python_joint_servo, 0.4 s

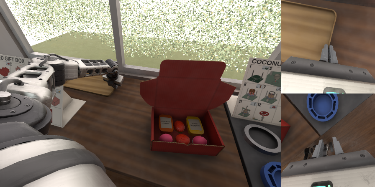R joints 103 64 -112 129 -102 74 -113, 372 -236 148, 18 0 -98, 0 -100 0, 31. L joints 57 67 -77 60 -113 52 -153, 481 613 22, 26 33 -91, 43 -88 -20, 4. Torso joints 373. Base. Head 42 40. Camera 103 56 515, 57 51 -65, 66 -75 0
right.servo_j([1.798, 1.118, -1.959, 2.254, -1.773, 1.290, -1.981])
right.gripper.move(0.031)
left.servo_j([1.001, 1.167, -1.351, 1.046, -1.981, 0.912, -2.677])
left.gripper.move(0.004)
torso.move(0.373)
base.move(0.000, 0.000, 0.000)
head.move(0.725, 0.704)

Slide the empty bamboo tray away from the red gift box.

right.servo_j([1.799, 1.117, -1.959, 2.253, -1.772, 1.290, -1.980])
left.servo_j([0.973, 1.186, -1.335, 0.915, -1.898, 0.852, -2.843])
left.gripper.move(0.000)
